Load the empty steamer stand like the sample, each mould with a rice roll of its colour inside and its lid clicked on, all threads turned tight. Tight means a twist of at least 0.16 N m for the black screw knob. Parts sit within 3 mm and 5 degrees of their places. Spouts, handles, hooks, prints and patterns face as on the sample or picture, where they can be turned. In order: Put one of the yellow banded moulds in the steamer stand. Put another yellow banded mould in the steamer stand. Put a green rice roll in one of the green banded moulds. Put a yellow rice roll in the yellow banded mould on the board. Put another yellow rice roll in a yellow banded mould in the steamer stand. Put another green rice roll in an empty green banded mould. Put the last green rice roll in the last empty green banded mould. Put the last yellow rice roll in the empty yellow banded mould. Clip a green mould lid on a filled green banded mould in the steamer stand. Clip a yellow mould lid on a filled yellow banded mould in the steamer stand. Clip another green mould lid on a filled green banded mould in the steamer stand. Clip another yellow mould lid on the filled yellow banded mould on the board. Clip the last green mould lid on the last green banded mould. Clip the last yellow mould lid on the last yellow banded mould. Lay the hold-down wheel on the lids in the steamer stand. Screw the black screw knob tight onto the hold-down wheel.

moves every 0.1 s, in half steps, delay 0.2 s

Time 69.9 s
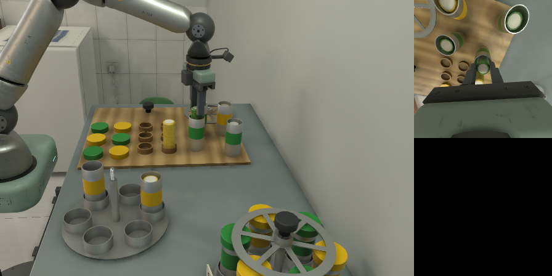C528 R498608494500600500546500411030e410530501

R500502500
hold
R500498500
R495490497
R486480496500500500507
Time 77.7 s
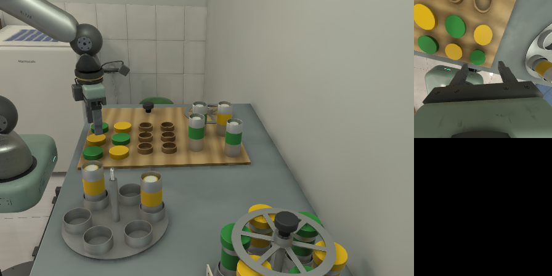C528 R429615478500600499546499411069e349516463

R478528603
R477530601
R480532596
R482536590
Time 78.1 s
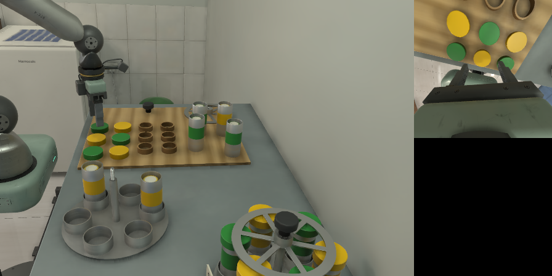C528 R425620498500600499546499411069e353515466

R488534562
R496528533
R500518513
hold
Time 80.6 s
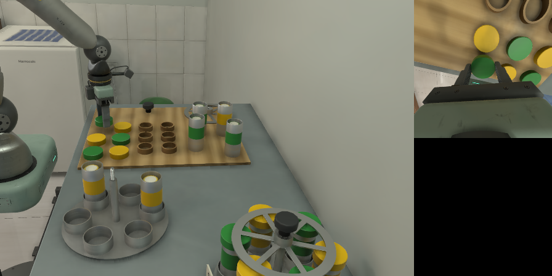C528 R427629516500600500546500411054e366514479

R598462471
R597462469
R597462469
R598462471
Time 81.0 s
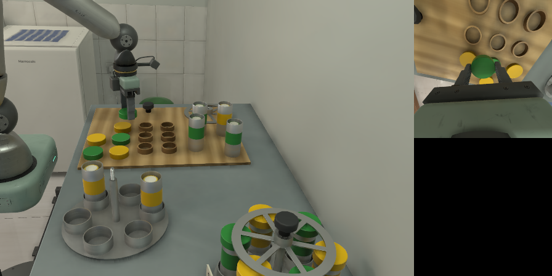C528 R448620510500600500546500411054e373515482

R598462471
R597462469e561520529
R597464469
R598468471500500500500
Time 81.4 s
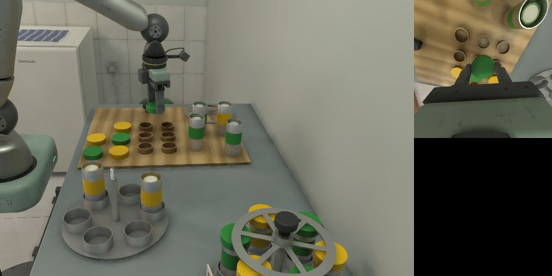C528 R470611503500600500546500411054e386518488

R595474470
R586484475
R560498483
R531510490
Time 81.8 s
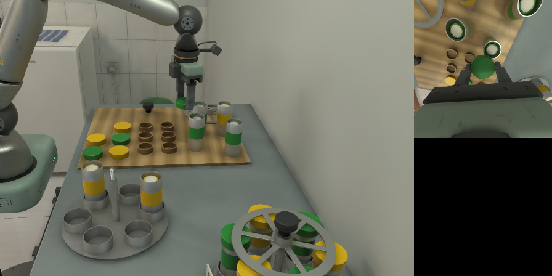C528 R491604496499600500546501411054e402524493

R511510496
hold
hold
hold
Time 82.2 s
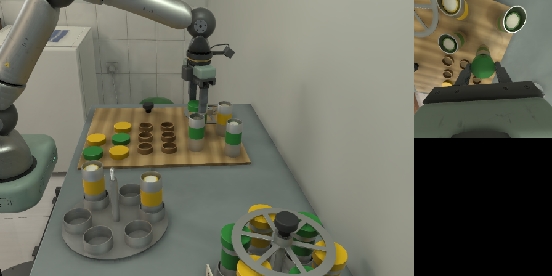C528 R498605494499600500546500411054e409528493

R500516500
R500530500
R500532500
R498526501
R498524501
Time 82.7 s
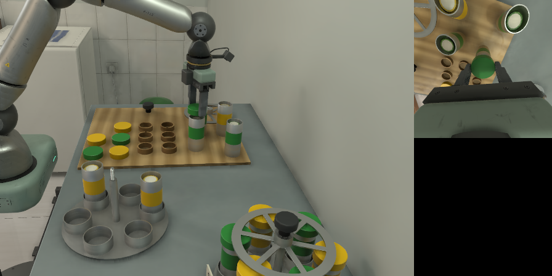C528 R498609494499600500546500411054e410529494

R500522500
R500520500
R500520500
R500528500500500500500
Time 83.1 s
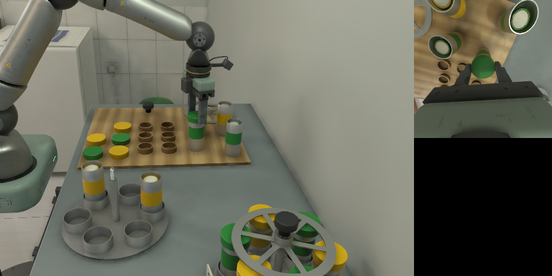C528 R498614494500600500546500411054e411530494

R500534500
R498534501
R498530501
R498516501
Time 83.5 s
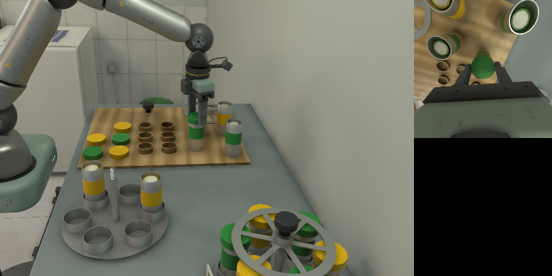C528 R498615494501600500546500411054e411530494

R498500501
R498486501
R498474501
R500478500
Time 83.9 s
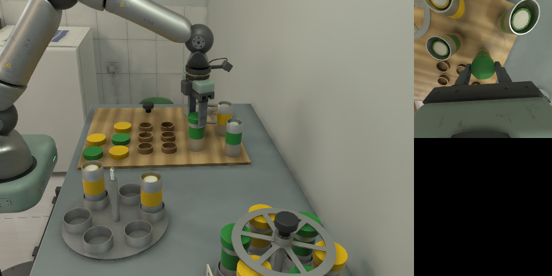C528 R498615494501600500546500411054e411530494

R499490498
hold
hold
hold
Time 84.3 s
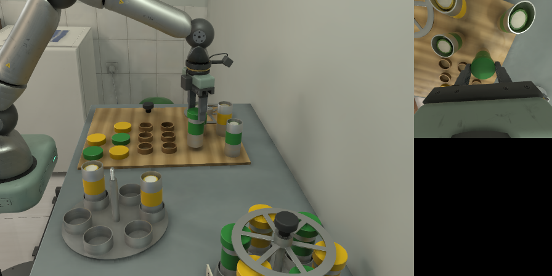C528 R498612495500600500546500411054e410529494

R496486493
R486474481
R470464457
R454460435
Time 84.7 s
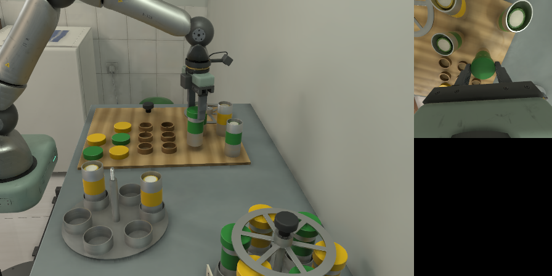C528 R497610493500600500546500411054e410529493

R446458421
R443462419
R443466417500500500500
R442468415
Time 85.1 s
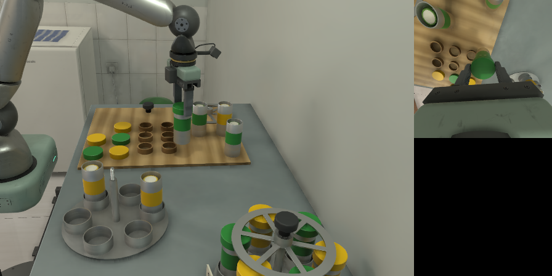C528 R487601478500600500546500411054e400523487

R442468415
R442468415
R441470418
R441472418
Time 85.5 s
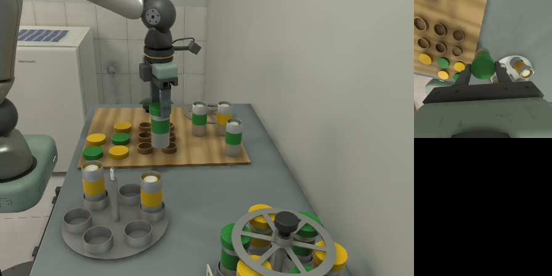C528 R473594460501600501546500411054e388518480

R442472415
R441474414
R440478414
R440482414
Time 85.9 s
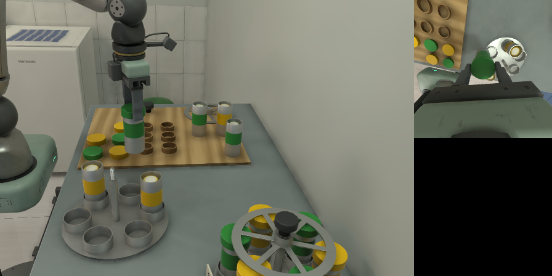C528 R460588441501600501546500411054e378516475

R442488415499500498500
R443494417
R446506423
R453518431
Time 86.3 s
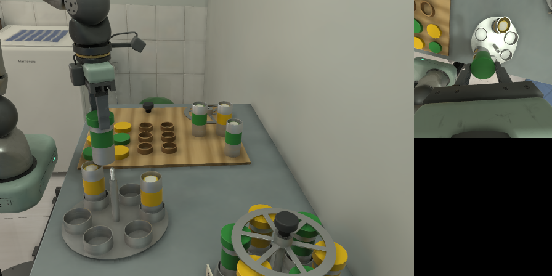C528 R448585424501600501546500411054e372515472

R465532448
R475544466
R488562481
R495576491
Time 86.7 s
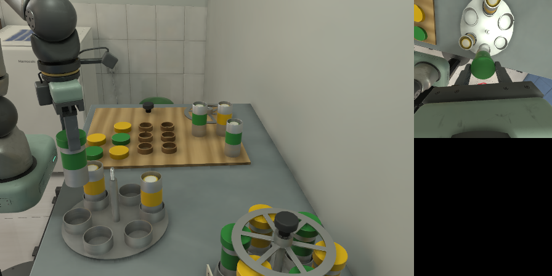C528 R437590408502600501546500411054e373515471

R499566498
R498544501
R499522503
hold
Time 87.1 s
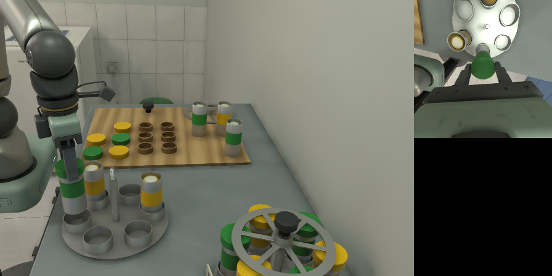C528 R436605406501600500546500411054e378516469

hold
R500498500
R500500500
R500510500
R500522500
R500532500e525504500
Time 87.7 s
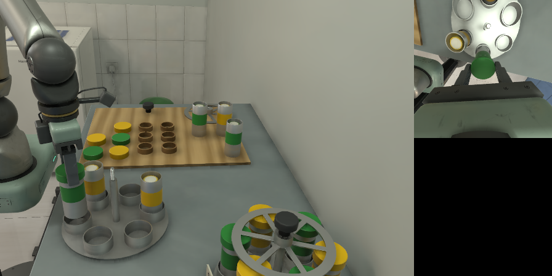C528 R436607406501600500546500411054e379516469

R500536500e528504502
R501530502e518504498
R499518498500500500513e510504497
hold
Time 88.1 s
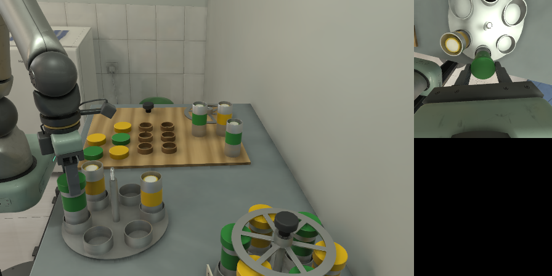C528 R436614406501600501546500411054e384517469

R501502502
hold
R500498500
R500482500
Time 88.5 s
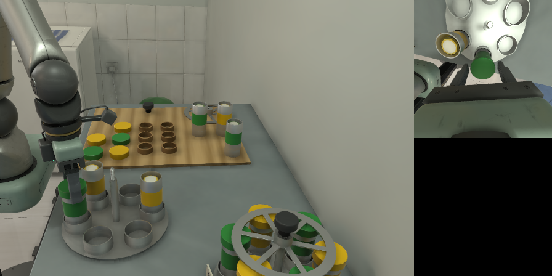C528 R436616406501600501546500411067e385517469

R500466500
R499462504
R498468507
R498482507
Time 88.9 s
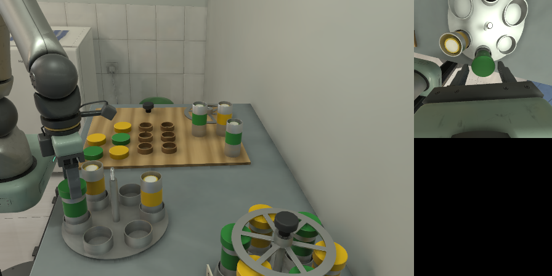C528 R436613406501600501546500411067e383517469

hold
hold
hold
hold
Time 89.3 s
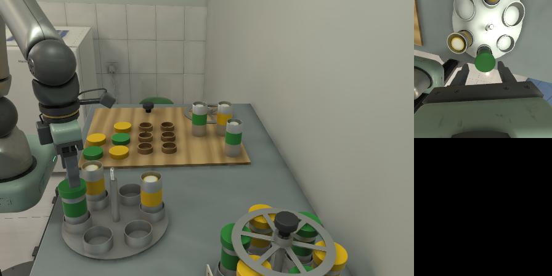C528 R436608407501600501546500411067e379516470

Re508492500
R500502500e512484498
Re516478497
Re516476497
Re520472496
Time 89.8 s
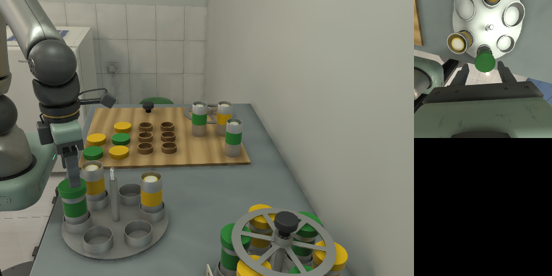C528 R436608407501600501546500411067e381514470

Re522470495
Re523468495
Re525468494
Re525468494
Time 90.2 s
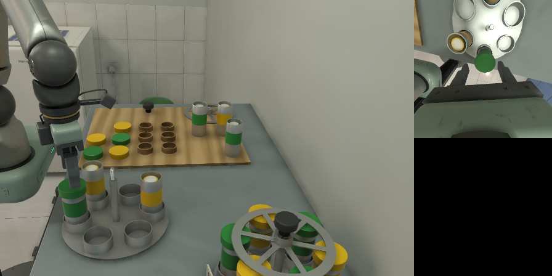C528 R436608407501600501546500411067e385508469

Re525468494
Re525470492
Re523474493
R500498500e519478494
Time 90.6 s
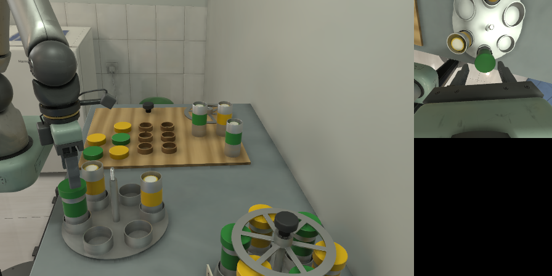C528 R436608407501600501546500411067e390501468

Re515482495
hold
Re505492496
hold
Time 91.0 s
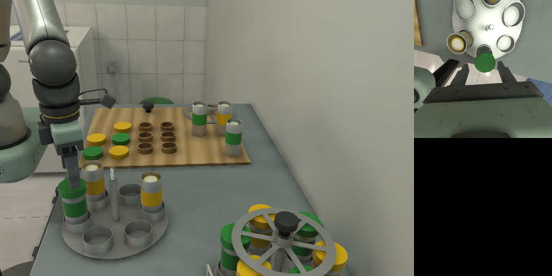C528 R436608407501600501546500411067e395495467

hold
hold
hold
hold
